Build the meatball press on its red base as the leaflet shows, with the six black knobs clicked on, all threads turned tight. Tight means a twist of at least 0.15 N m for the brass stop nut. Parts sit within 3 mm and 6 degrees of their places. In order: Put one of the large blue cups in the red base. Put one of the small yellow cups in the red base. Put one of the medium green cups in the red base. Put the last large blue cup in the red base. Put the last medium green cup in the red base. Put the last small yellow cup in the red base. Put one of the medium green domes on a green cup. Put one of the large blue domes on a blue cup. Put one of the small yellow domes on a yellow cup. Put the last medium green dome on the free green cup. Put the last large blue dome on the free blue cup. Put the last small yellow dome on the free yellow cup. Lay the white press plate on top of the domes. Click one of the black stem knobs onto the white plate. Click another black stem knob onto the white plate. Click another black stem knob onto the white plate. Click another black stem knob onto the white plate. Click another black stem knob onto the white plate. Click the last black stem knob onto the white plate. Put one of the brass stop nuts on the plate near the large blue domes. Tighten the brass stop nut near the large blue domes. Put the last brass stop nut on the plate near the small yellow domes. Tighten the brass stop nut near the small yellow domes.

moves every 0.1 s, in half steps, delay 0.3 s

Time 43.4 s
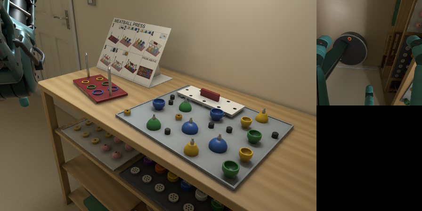C528 R411567386500600500591500541148t500416653i573542653m427542653e447533335

hold
R511504493502510501500
R527512487500526503500
R553522475502544504500
R579524463503560503500
R596522453502564501500t500506500i495497500m505497500
R600516448502562501500t500512500i490494500m510494500
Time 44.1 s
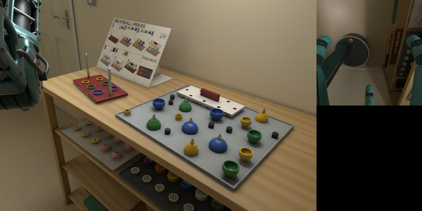C528 R417570384498600501597501524148t500416653i573542653m427542653e452540330

R598512447500558500500t500511500i490494500m510494500
R598508447498554499500t500509500i491495500m509495500
R598506447497550497500t500506500i491495500m509495500
R601504447497548497500t500505500i491495500m509495500
